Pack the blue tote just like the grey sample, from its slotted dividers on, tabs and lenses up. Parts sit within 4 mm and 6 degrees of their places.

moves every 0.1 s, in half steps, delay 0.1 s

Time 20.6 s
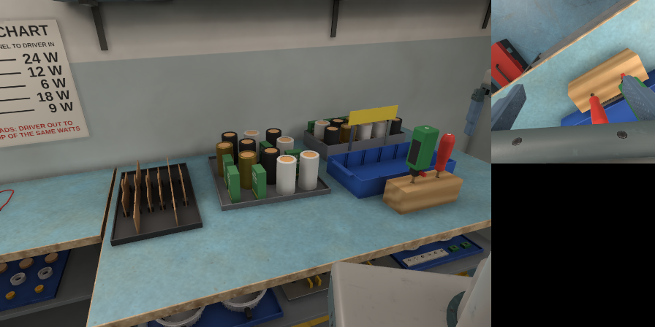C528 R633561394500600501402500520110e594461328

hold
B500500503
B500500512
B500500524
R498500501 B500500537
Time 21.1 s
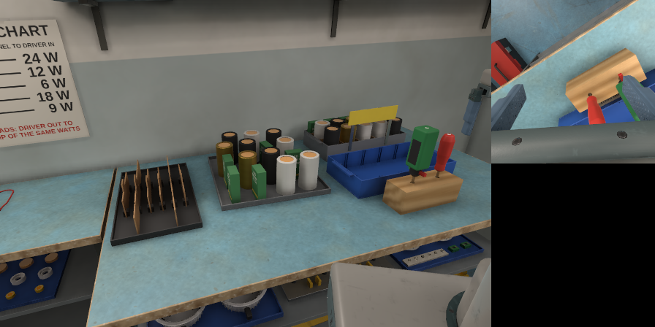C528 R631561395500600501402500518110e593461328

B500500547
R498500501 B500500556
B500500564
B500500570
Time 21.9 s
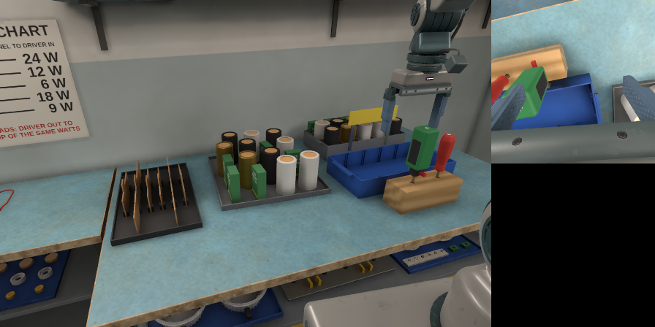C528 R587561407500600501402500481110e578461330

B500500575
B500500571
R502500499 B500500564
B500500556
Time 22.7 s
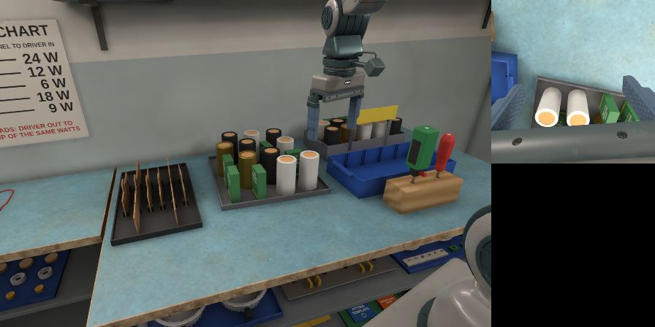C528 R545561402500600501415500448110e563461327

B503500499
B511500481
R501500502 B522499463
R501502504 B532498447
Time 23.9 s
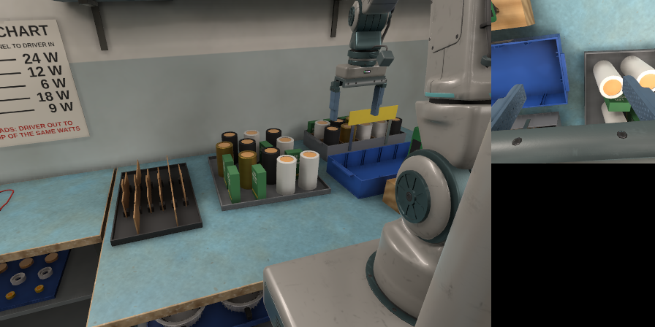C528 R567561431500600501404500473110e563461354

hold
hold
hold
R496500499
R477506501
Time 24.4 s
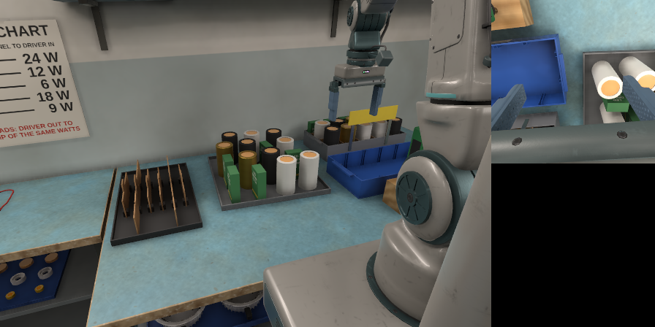C528 R567561430500600501404500472110e563461354

R453512503502500499460
R422518504503500501460
R403522506503500501460
R395524506504500501460
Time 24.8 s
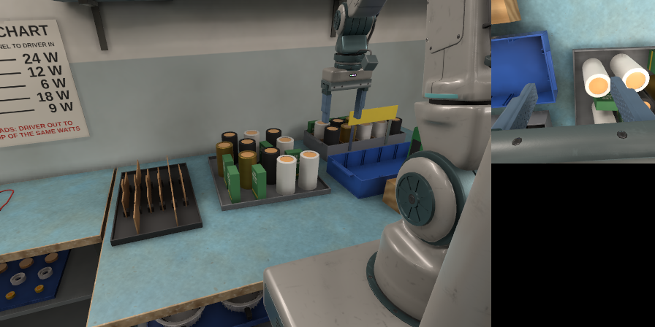C528 R557563431500600502404500472070e560462355

R393526507505500503460
R392526505505500503483
R393524507505500503500
R393524507507498502500
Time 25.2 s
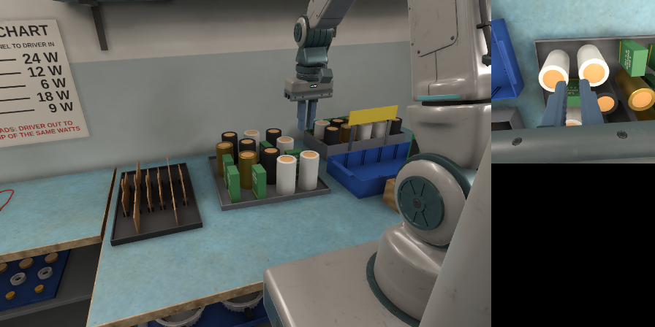C528 R534569432499600505404500473013e554464359

R393524507
R394526504505500503500
R393526507507500502500
R393526507507500502500
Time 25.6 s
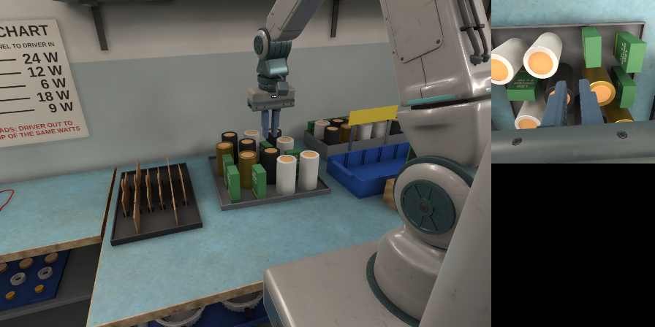C528 R511574434498600509404500472013e545467364

R393526507505500503500
R395526506505500503500
R394524504507500502500
R392524505507498502500
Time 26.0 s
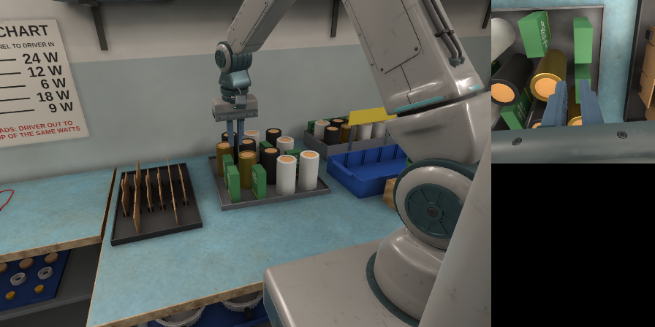C528 R487580435497599513404500472013e532474370

R393526507505498503500
R395526506505500503500
R395526506505500503500
R397524506505500503500
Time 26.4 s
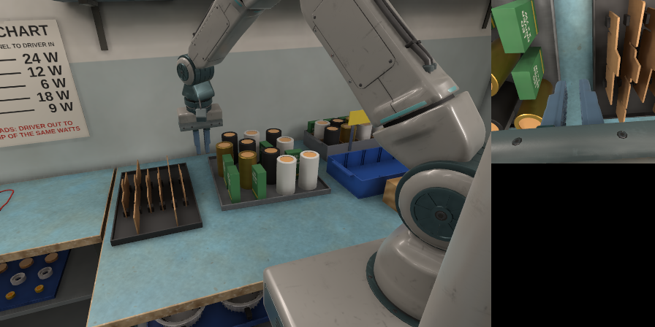C528 R464585437495599516404500472013e518483373

R401524506505500503500
R423518503
R448512502503498501500
R476504503
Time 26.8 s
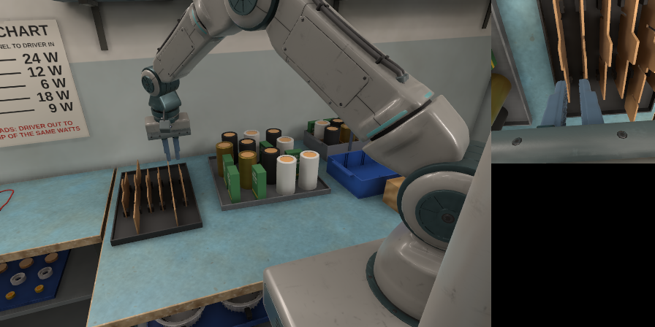C528 R443590438495598519404500472013e506495375

hold
R500500500
hold
R502502499
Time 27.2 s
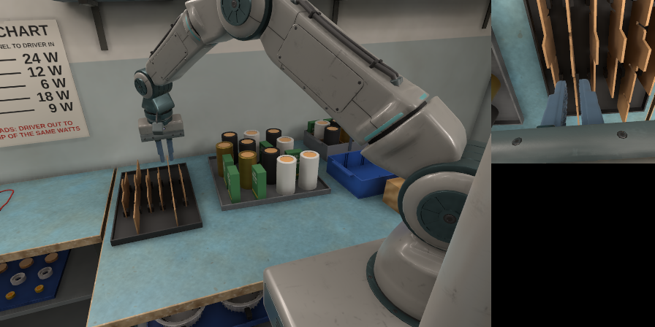C528 R440591438494598520404500471013e504497375

R502516499
R501532497
R501550497
R499556498501500502500
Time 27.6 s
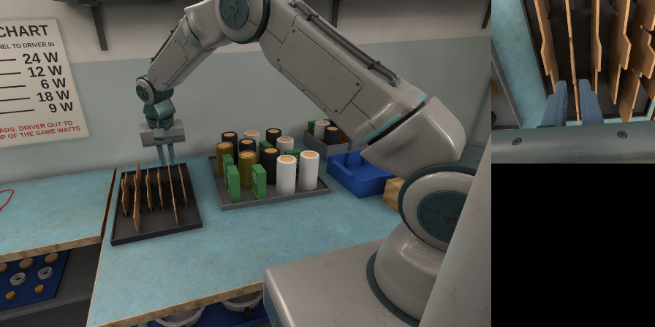C528 R440596438494598520404500471013e503498376

R499550498
R502538499
R502520499
hold
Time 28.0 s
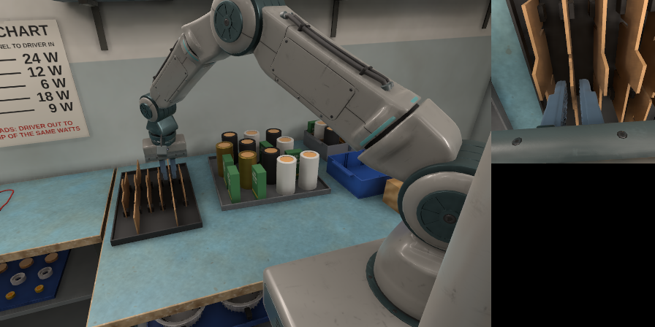C528 R440606438493598520404499471013e501503377

R500500500
R500500500500500500487
hold
hold
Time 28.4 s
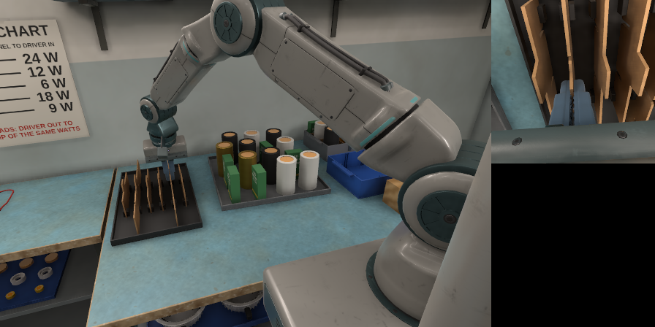C528 R440606437493598520404499471002e501503377

hold
R500496500
R500476500
R501448502
R501418502
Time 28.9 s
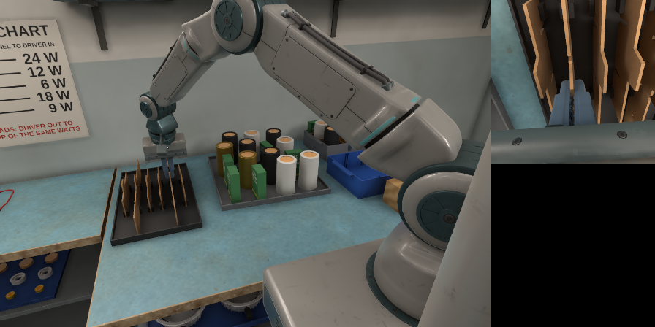C528 R440603438493598520404499471002e501502377

R505400503500502500500
R528402504500506500500
R556414510500510500500
R582438514499516498500
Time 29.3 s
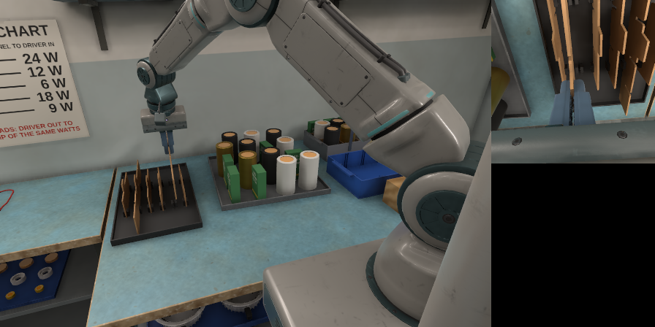C528 R444583438493598521403499474002e507493373

R600462516499520498500
R607482518499522498500
R611492519498524501500
R611496519498528501500
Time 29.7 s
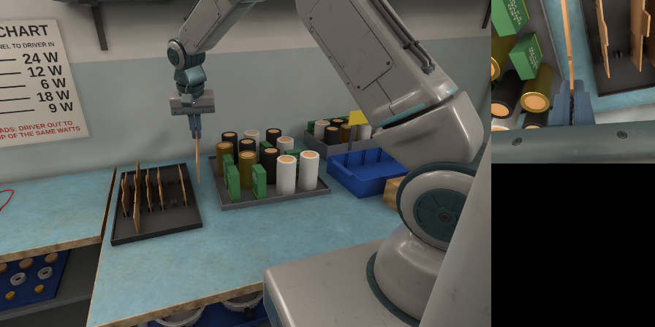C528 R466575442497598521401499489002e518482370

R610496517499530498500
R610494517499530498500
R610496517499530498500
R613496518500532500500
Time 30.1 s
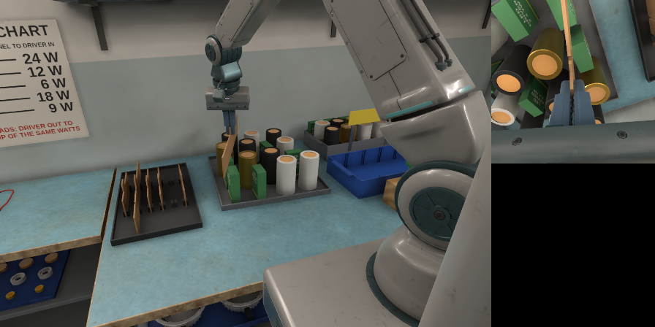C528 R490574446502598520401499511002e527475369

R610496517500534500500
R610496515497534499500
R610496517497534499500
R611496519500534500500
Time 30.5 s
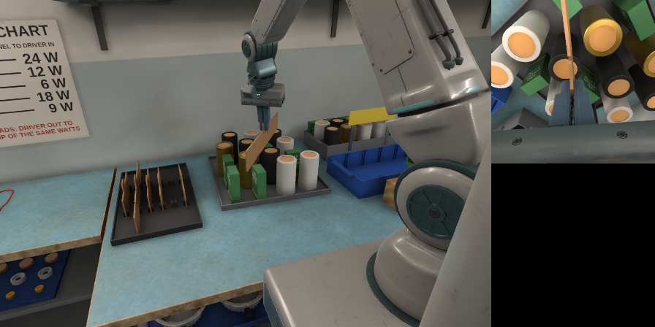C528 R514574449507598518407500536002e535472368

R612496517500534500500
R612496515499534498500
R610496515499534498500
R609496518500534500500
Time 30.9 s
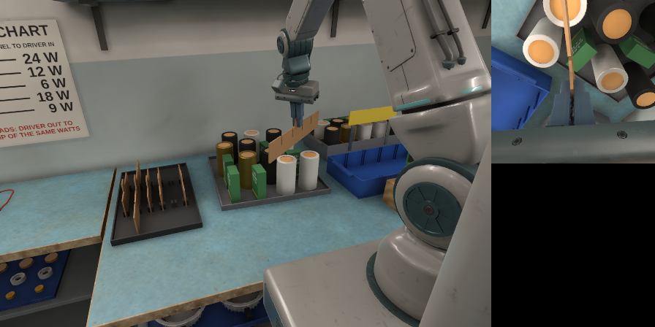C528 R538573453511598516419500558002e541471369

R610496517498532501500
R610498517498532501500
R610498517500532500500
R610496517502530499500
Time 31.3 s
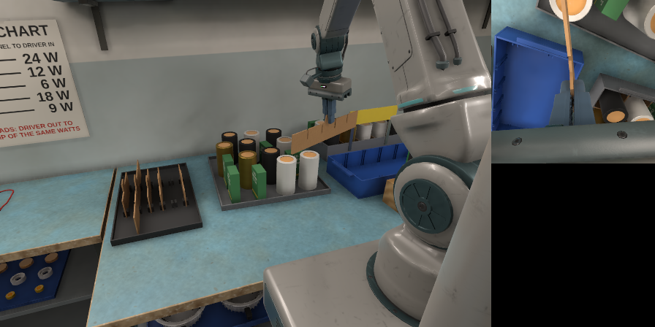C528 R562573457514598512436500577002e547472374

R610496515500528500500
R610496515500528500500
R609498518500526500500
R608506516500524500500
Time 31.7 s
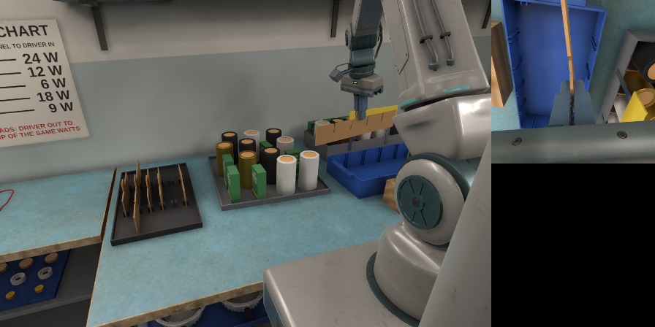C528 R586572460516598509454500589002e554474380

R605518515500522500500
R593540514500518500500
R575558512499514498500
R544558507
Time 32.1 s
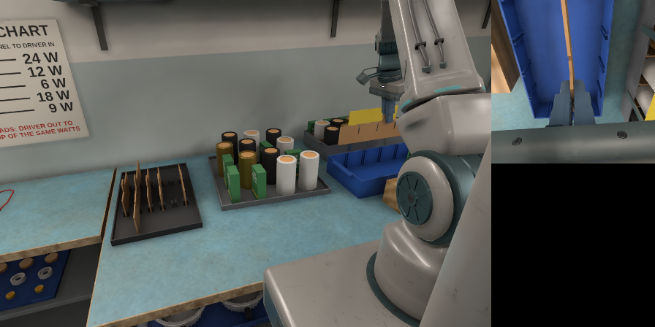C528 R608578463517598505468500595002e563481389

R517546501502504499500
R504524499
R500508500500500500500
hold
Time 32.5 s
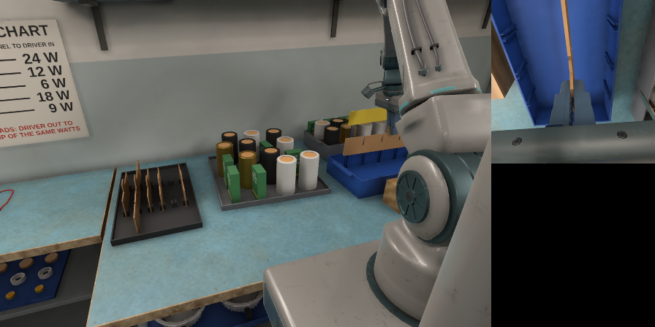C528 R612586464517598505471500596002e565486394

hold
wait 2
R500508500
R500518500
R500522500503500501500
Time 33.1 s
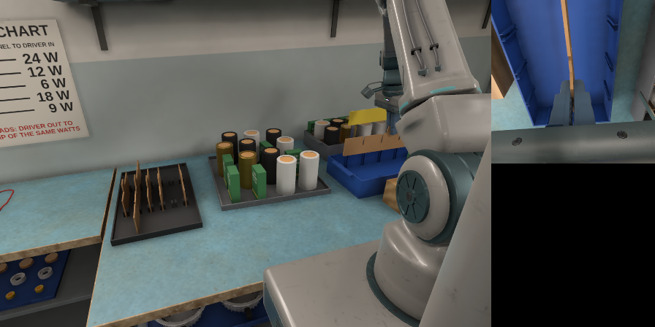C528 R612586464517598505470500596002e565486394

R500518500
R499514498
R500514500
R502512499
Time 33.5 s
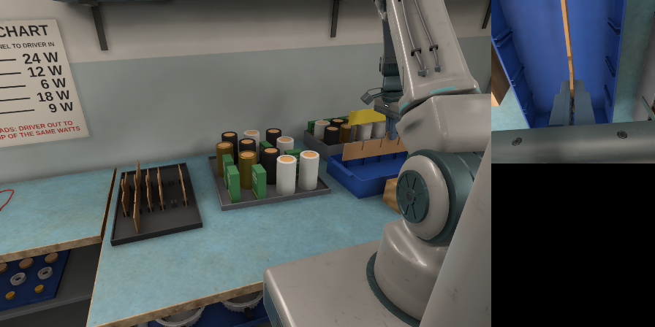C528 R612591464517598506470499596002e566487395

R503508501
R503508501
R500510500
R500512500499500498500
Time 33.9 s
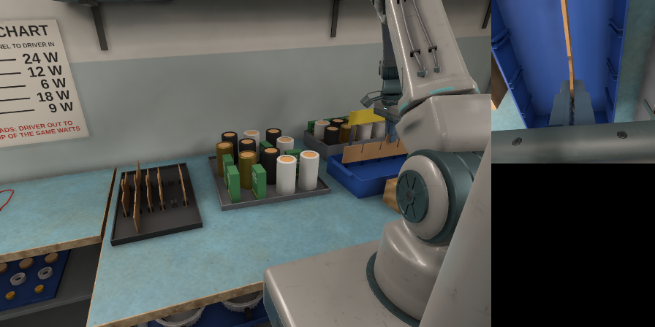C528 R612593464517598506470499596002e566489396

R499510498501500497500
R497506499501500497500
hold
R500500500
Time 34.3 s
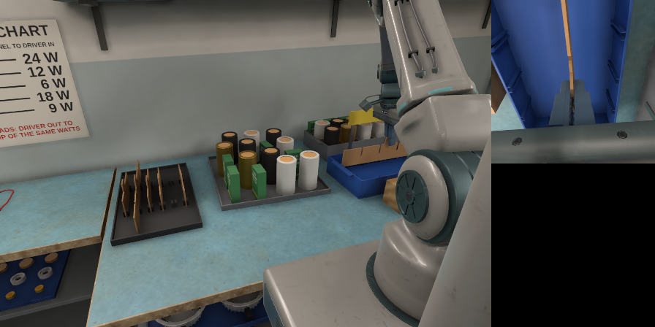C528 R612595464518598507471499596002e565489397

hold
R500500500
R500510500499500498500
R498522501501500497500
R497534499
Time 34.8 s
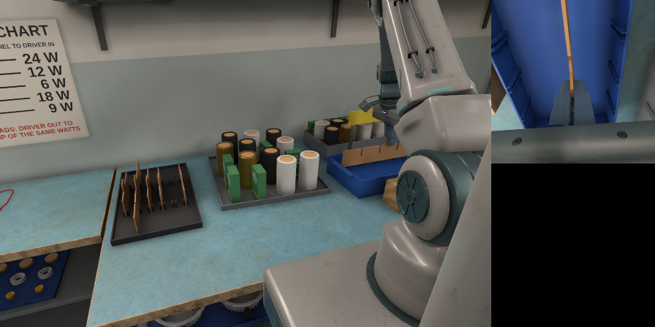C528 R612596464519598506471499596002e565490397

R499540498
R502536499
R500530500
R498522501
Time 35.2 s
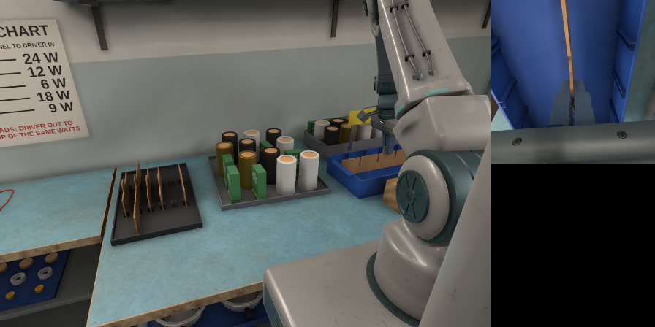C528 R612604464519598507471499596002e565493400

R498514501
R500506500
hold
R500502500
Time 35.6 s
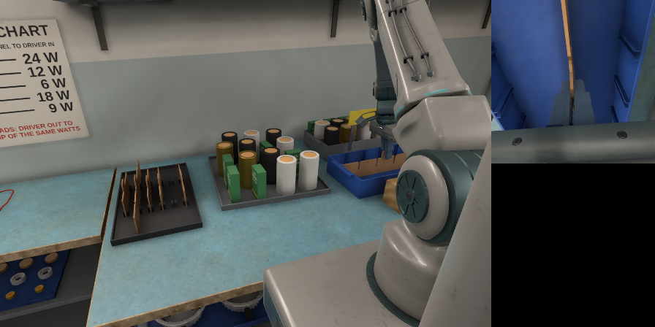C528 R611607464519598507471499596002e565495402

hold
R499502503
R497502511
R492502521
R491502526
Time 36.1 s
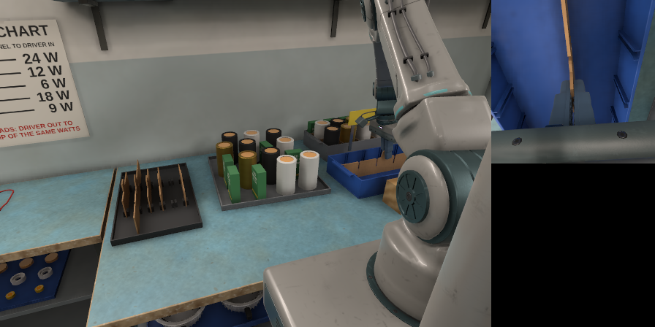C528 R611607465519598507471499596002e565495402

R492502521
R495502512
hold
hold
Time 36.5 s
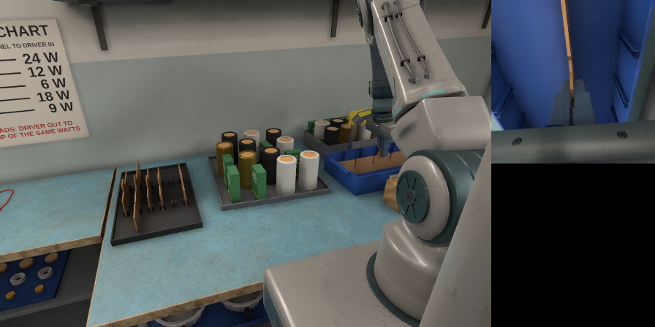C528 R610607469519598507471499596002e565498404

R500502500
hold
hold
R500502500500500500518
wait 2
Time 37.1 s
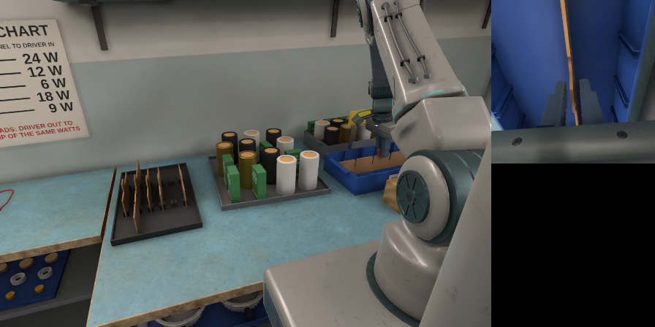C528 R610607469519598507471499596020e565498404

hold
R500486500
R500464500
R493442498
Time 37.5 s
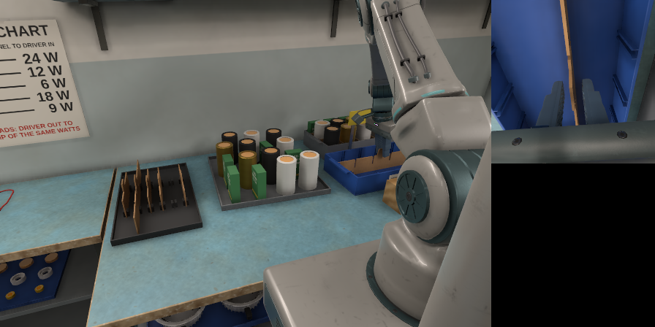C528 R610605469519598507471499596020e565497403

R482428497500498500500
R460432492500494500493
R426450486500488500500
R404470482499484498500
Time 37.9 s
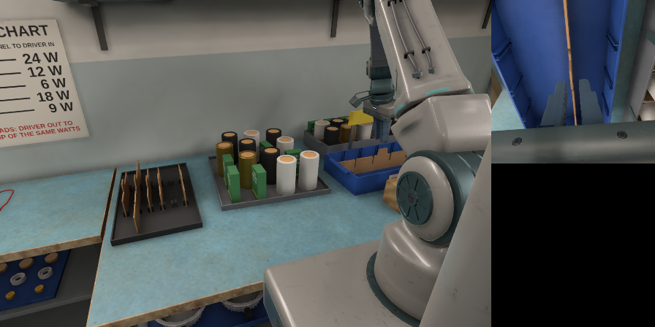C528 R603591468519598508467499595013e561489397

R395486481499480498500
R393494480498478501500
R393498480498478501500
R393500480500478500500
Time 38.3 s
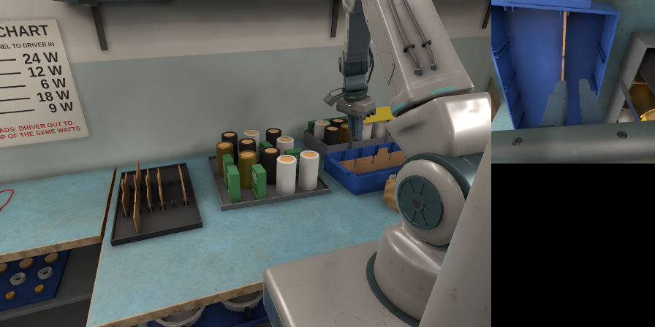C528 R580588463518598510453499588013e551482389

R393500480500476500500
R393498480500474500500
R392500478498472501500
R392500478498472501500
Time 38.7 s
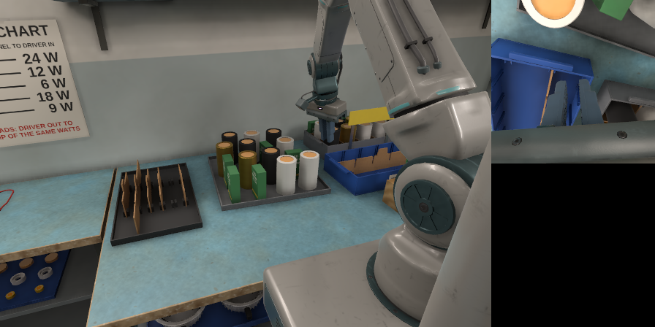C528 R554588458516598514435500576013e540478381

R393500480500472500500
R393500480501472502500
R393500480501472502500
R393500480500470500500
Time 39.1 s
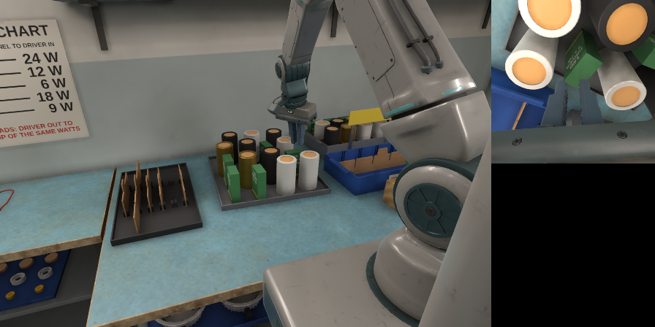C528 R533588454513598517422499563013e535477377

R390500478500470500500
R392500478498470501500
R393500480498470501500
R393500480500470500500
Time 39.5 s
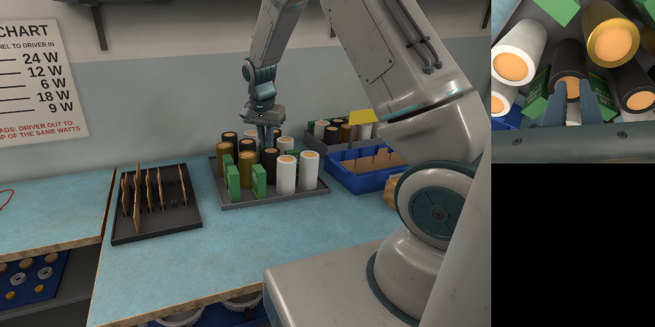C528 R510588449509598519410500544013e528478373

R390500478500470500500
R392500478500472500500
R395502479500472500500
R392500478501472502500
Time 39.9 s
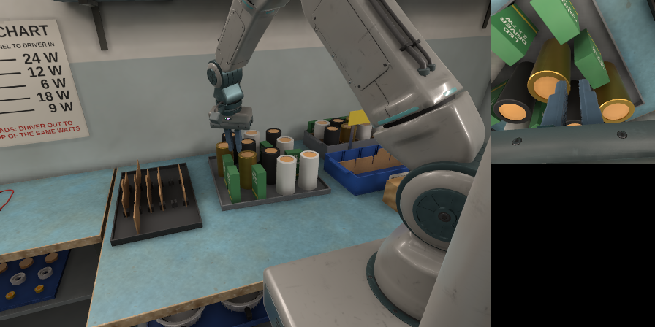C528 R486588445505598520403500523013e520481371

R392500478501472502500
R392500478500472500500
R393502480500474500500
R392500478500474500500
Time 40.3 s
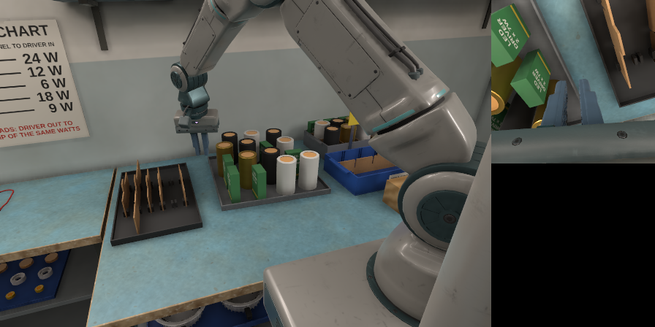C528 R462588440501598521400500502013e512486370

R392500478500476500500
R392500478501478502500
R393502480501478502500
R394506477500480500500
